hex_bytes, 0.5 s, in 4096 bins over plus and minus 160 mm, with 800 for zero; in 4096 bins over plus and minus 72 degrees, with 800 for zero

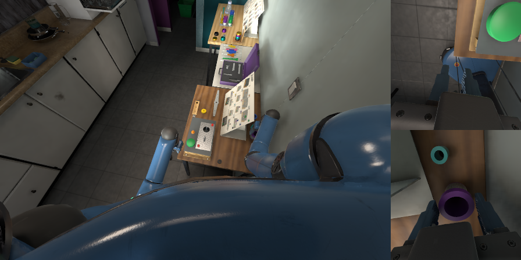R 432 847 418, 0 100 0, 98 0 -20, 63. L -119 778 272, 0 100 0, 95 0 -30, 24. Base. Camera 905, 0 89 47, 100 0 0

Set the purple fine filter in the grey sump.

7DC7FE77D800800800818800800800800800800BD8800800800
